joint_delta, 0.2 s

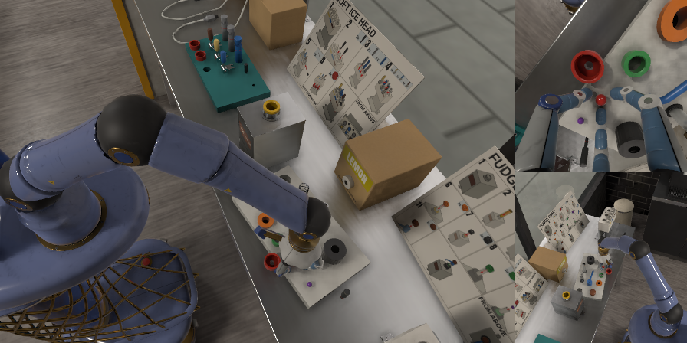R joints 29 46 0 86 0 47 -50, 526 -256 41, 0 0 -100, 93 36 0, 32, tips 0 -24 147, 21 12 147, -21 12 147. Torso joints 585. Camera 343 -461 847, 19 50 -84, 94 -34 1

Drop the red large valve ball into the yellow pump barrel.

R500499500503500498500491t500505500i495497500m505497500
